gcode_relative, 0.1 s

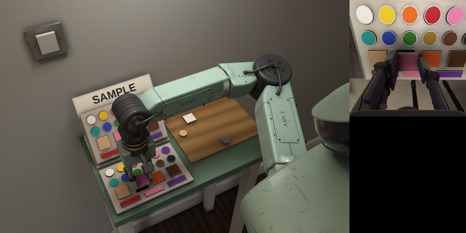R 577 172 50, 0 -1 -100, -6 -100 1, 35. Base. Camera 63 354 833, 61 -35 -72, -51 -86 -1

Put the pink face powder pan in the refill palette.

G91 G1 X0.0 Y0.5 Z-0.1 A0.0 B0.0 C0.0 S26.5
